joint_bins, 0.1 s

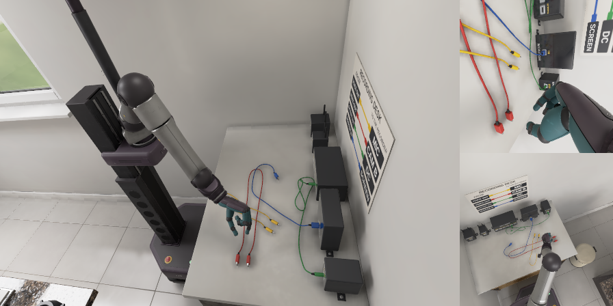R joints 42 51 8 109 -1 -31 -69, 517 -328 107, 12 -68 -72, 97 24 -7, 13, tips 15 27 124, 15 66 125, 7 44 75, -10 40 66, -22 39 59. Torso joints 807. Base. Camera 694 -759 911, -24 70 -68, 97 16 -18

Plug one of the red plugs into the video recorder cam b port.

126 134 127 128 138 117 129 35 128 128 128 128 128 128 128 128 128 128 128 128 128 128 128 128 128 128 128
